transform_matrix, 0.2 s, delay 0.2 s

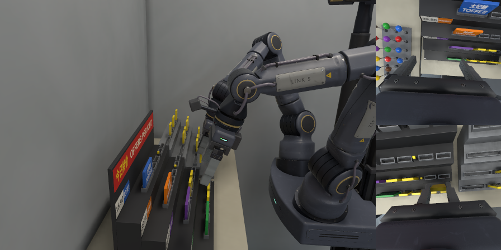R 449 -13 177, 34 -1 -94, -1 -100 1, 35. L 424 333 274, 34 0 -94, 0 -100 0, 107. Base. Camera 421 1008 620, 7 -94 -33, -100 -8 2
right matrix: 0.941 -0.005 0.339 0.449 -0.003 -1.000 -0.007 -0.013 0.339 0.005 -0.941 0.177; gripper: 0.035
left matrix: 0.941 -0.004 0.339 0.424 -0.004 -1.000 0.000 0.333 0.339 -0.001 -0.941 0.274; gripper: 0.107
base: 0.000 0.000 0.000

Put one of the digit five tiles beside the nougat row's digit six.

right matrix: 0.940 -0.004 0.342 0.471 -0.004 -1.000 -0.003 0.018 0.342 0.001 -0.940 0.143; gripper: 0.027
